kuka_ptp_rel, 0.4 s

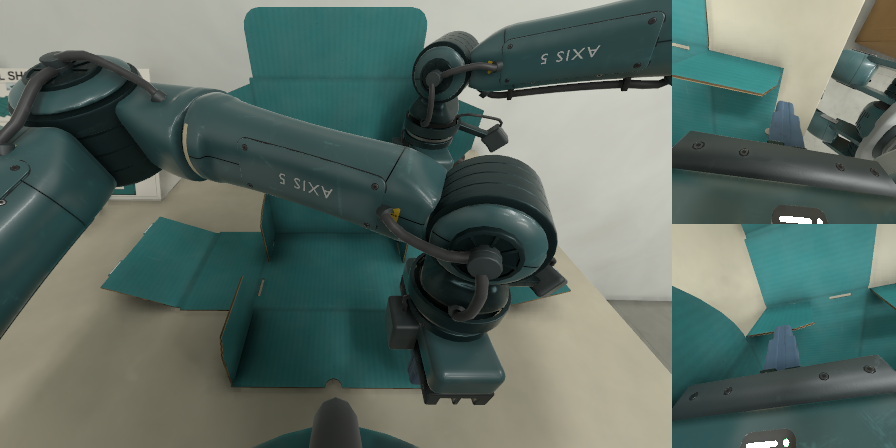R joints 128 27 -123 94 -64 71 -34, 500 -125 120, 15 0 -99, -99 1 -15, 0. L joints 106 -3 -89 111 -75 85 -157, 245 -91 74, 0 0 -100, -100 1 0, 0. Torso joints 243. Base. Head 0 39. Camera 115 0 383, 78 0 -63, 0 -100 0

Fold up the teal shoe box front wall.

L: PTP_REL {A1 -2.16, A2 -4.40, A3 -2.78, A4 -4.54, A5 -2.65, A6 -1.69, A7 -0.73}
